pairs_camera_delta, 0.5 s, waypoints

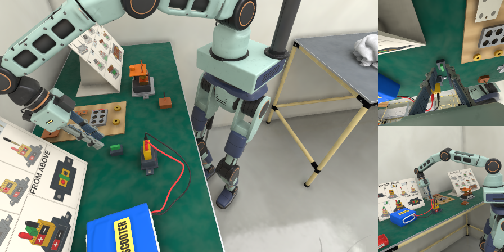R -291 41 672, 45 55 71, -25 -68 69, 28. Base. Camera 585, -1 -70 -71

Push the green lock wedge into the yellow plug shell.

position x=+2 y=+3 z=+3 rotation rx=-0.2 ry=-0.2 rz=+0.0 | base forward=+0 left=+0 turn_left=+0.0
